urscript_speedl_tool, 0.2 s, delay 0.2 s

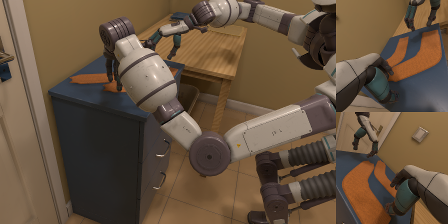R 15 449 1128, -25 97 3, -96 -25 -10, 58, tips 21 19 153, 30 97 155, 6 98 154. L -151 475 872, 0 100 -1, 38 -1 -92, 58, tips 22 -19 153, 30 -97 155, 6 -98 154. Base. Camera 759, 5 56 82, 100 -10 0

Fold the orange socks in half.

speedl(in_tool([-0.046, -0.050, 0.051, 0.30, 0.05, 0.32]), a=5) # right
rq_move(130) # right
set_thumb([0.000, 0.000, 0.000]) # right
set_index([0.000, 0.000, 0.000]) # right
set_middle([0.000, 0.000, 0.000]) # right
speedl(in_tool([0.011, -0.109, 0.017, 0.02, 0.00, 0.23]), a=5) # left
rq_move(131) # left
set_thumb([0.000, 0.000, 0.000]) # left
set_index([0.000, 0.000, 0.000]) # left
set_middle([0.000, 0.000, 0.000]) # left
set_base([0.000, 0.000, 0.00])
